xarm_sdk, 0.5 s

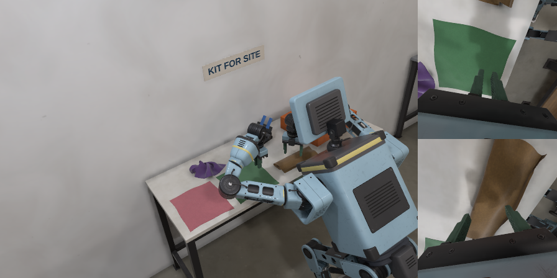R 443 7 54, -1 0 -100, -82 -57 1, 75. L 414 270 123, 1 1 -100, -100 1 -1, 17. Base. Camera -668 1016 1213, 75 -34 -56, -49 -86 -13
right.set_servo_cartesian([443.4, 7.3, 54.1, 179.5, 0.3, -55.1])
right.set_gripper_position(581)
left.set_servo_cartesian([413.9, 269.6, 123.1, -179.5, 0.8, -90.7])
left.set_gripper_position(131)
base.move(0.0, 0.0, 0.0)

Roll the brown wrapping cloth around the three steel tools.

right.set_servo_cartesian([445.1, 3.9, 55.9, 179.6, 0.3, -74.7])
left.set_servo_cartesian([413.7, 269.6, 123.3, -179.5, 0.8, -90.7])
